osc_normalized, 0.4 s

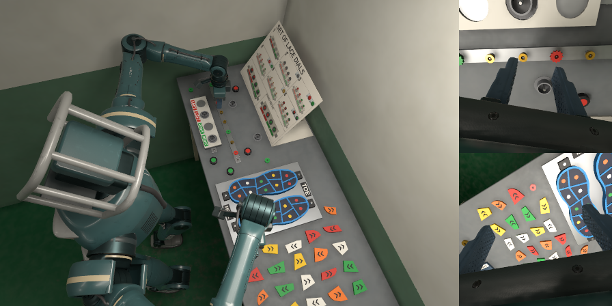R 404 -104 308, 0 0 -100, 0 100 0, 110. L 335 507 74, 0 0 -100, 0 100 0, 44. Base. Camera 317 -295 1156, 4 45 -89, 100 -4 3

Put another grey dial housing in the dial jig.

[0.000, 0.000, 0.000, 0.000, 0.000, 0.000, -1.00, 0.331, 0.168, -0.102, 0.000, 0.000, 0.000, 0.20, 0.000, 0.000, 0.000]
